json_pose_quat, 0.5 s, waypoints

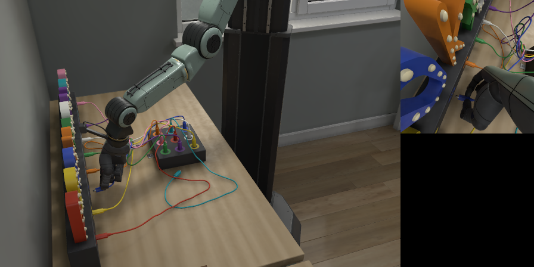R 607 -343 46, 62 4 -79, -71 -40 -58, 0, tips 21 41 129, 26 67 131, 8 55 75, -14 52 66. Base. Camera 1432 187 840, -82 -22 -53, -26 97 -1
{"arm": {"position": [0.607, -0.343, 0.046], "rotation": [0.194, -0.795, 0.511, -0.263], "gripper": 0.000, "thumb": [0.021, 0.041, 0.129], "index": [0.026, 0.067, 0.131], "middle": [0.008, 0.055, 0.075], "ring": [-0.014, 0.052, 0.066]}, "base": [0.000, 0.000, 0.000]}

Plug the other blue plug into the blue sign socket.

{"arm": {"position": [0.612, -0.345, 0.047], "rotation": [0.178, -0.757, 0.569, -0.267], "thumb": [0.024, 0.053, 0.124], "index": [0.027, 0.055, 0.125], "middle": [0.008, 0.054, 0.075], "ring": [-0.014, 0.052, 0.067]}}
